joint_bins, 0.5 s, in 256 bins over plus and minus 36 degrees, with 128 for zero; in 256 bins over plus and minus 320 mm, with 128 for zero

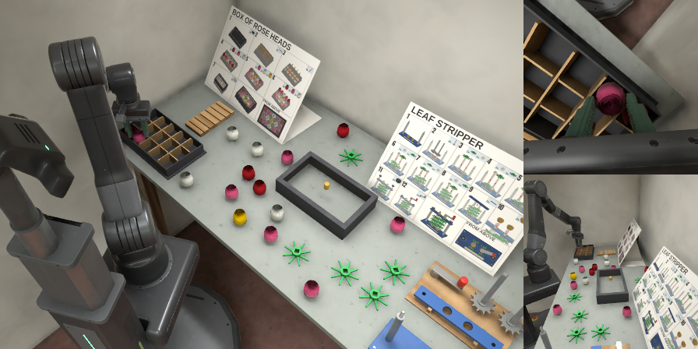R joints -32 26 100 0 54 17, 441 159 59, 0 0 -100, -26 97 0, 40. Torso joints 346. Base. Camera -513 -497 1151, 62 16 -77, 25 -97 0

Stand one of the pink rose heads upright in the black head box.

127 129 129 128 125 129 126 128 128 128 128
